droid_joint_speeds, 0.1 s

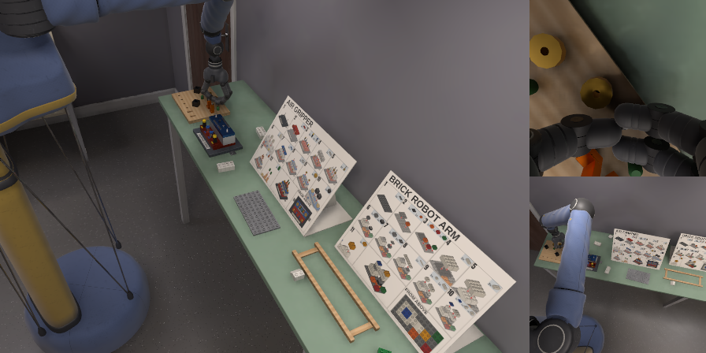R joints 91 11 -130 82 -51 6 -140, 805 -24 28, 0 0 -100, 54 -84 0, 0, tips 0 -8 157, 15 6 159, -15 7 159. Torso joints 918. Base. Camera -207 -1364 1004, 54 54 -65, 73 -69 4

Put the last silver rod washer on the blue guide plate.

[0.00, 0.00, 0.00, 0.00, 0.00, 0.00, 0.00, 1.00, 0.000, 0.000, 0.000, 0.000, 0.000, 0.000, 0.000, -0.011, 0.002, 0.000, 0.000, 0.000, 0.00]
